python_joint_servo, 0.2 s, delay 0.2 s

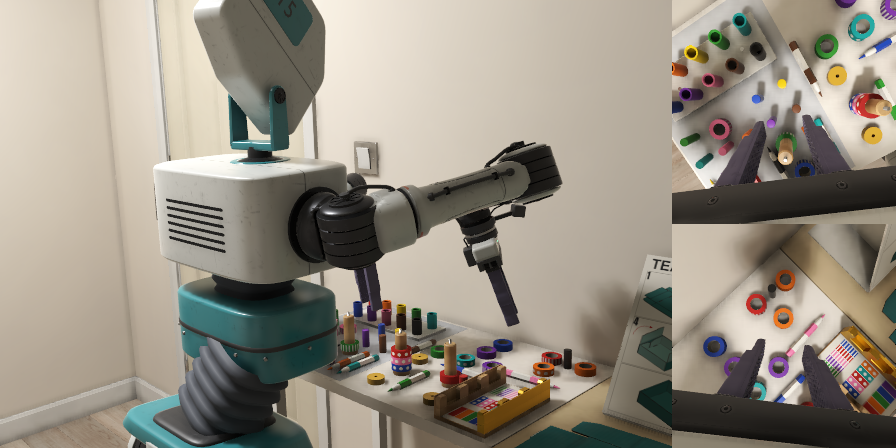R joints 103 24 -112 89 -95 83 -62, 542 -173 126, 20 -27 -94, -80 -60 0, 52. L joints 89 40 -93 113 -99 82 -129, 446 131 116, 15 -5 -99, -38 -92 -1, 52. Torso joints 318. Base. Camera -676 -1018 618, 65 73 -20, 74 -67 -4
right.servo_j([1.795, 0.416, -1.953, 1.560, -1.665, 1.440, -1.079])
right.gripper.move(0.052)
left.servo_j([1.555, 0.699, -1.620, 1.973, -1.736, 1.425, -2.245])
left.gripper.move(0.052)
torso.move(0.318)
base.move(0.000, 0.000, 0.000)

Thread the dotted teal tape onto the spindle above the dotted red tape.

right.servo_j([1.745, 0.465, -1.966, 1.301, -1.678, 1.378, -1.357])
left.servo_j([1.510, 0.399, -1.628, 1.717, -1.777, 1.403, -2.196])
